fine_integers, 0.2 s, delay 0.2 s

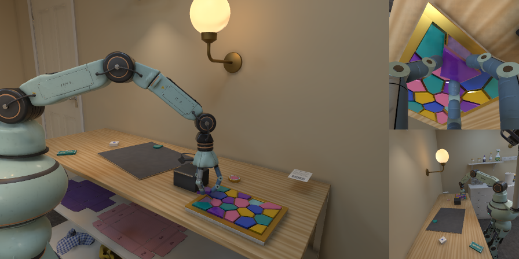R 382 -530 66, -7 -11 -99, 99 11 -8, 37, tips 0 -26 146, 23 14 146, -23 13 146. Base. Camera -329 -978 493, 79 57 -23, 59 -81 2
38161,-53019,6635,20674,23305,-1971,3665,0,-2581,14594,2319,1365,14609,-2265,1327,14603,0,0,0

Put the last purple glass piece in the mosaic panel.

38282,-52935,6108,20623,23244,-1964,2183,0,-1859,14361,1236,822,14206,-1184,894,14202,-3,-5,0
